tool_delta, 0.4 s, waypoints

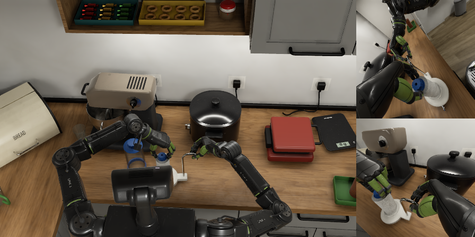R 5 1463 1127, -64 77 -4, -6 -1 100, 10, tips 15 34 125, 23 59 125, 7 59 125, -10 40 67, -21 39 60. L -132 1456 1119, -1 100 0, -100 -1 -3, 39, tips 15 -20 125, 24 -73 125, 6 -74 125, -10 -41 65, -22 -39 59. Camera 1637, -3 74 67, 100 4 0

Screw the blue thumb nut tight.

R500500500500500500499t500500500i500500500m500500500r500500500l500500500 L501500499500501421501t500500500m500500500r500500501l500500500
